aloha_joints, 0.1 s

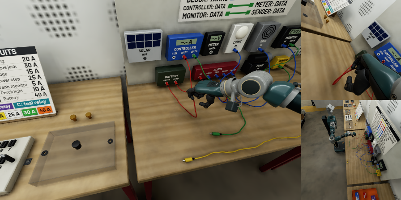R joints 80 92 -82 119 97 -39 -19, 476 -299 111, 22 5 -97, 75 63 20, 14, tips 17 26 106, 17 67 107, 7 44 74, -10 40 66, -22 39 60. Torso joints 655. Base. Head -12 45. Camera 132 -22 519, 69 -14 -71, -21 -98 0
[1.388, 1.609, -1.432, 2.070, 1.701, -0.685, -0.340, 0.15, 0.017, 0.026, 0.106, 0.017, 0.067, 0.107, 0.007, 0.044, 0.074, -0.010, 0.040, 0.066, -0.022, 0.039, 0.060, 0.655, 0.000, 0.000, 0.000, -0.210, 0.784]

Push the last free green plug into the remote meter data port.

[1.312, 1.774, -1.491, 2.076, 1.791, -0.586, -0.147, 0.15, 0.018, 0.026, 0.106, 0.018, 0.067, 0.107, 0.007, 0.044, 0.074, -0.010, 0.040, 0.066, -0.021, 0.039, 0.059, 0.655, 0.000, 0.000, 0.000, -0.210, 0.784]
